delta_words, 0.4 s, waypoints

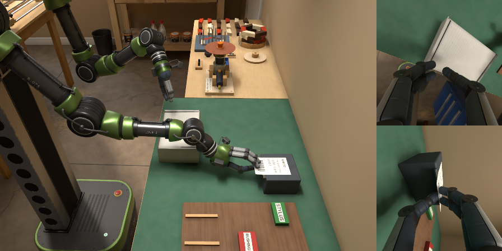R 202 735 677, 95 13 -28, 14 -99 0, 0, tips 0 -8 145, 12 7 147, -12 7 146. L -94 663 986, 17 97 -18, 33 -22 -92, 12, tips 0 15 145, 12 -15 146, -12 -13 146. Base. Camera 813, -2 64 77, 100 3 0

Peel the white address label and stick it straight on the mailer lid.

R left 1 up 13 tipaway 0 open 1t500509495i500491496m500494497 L right 19 up 2 away 9 tipaway 5 cw 10 tipleft 3 close 1t500501500i500501500m500499500 B500500500
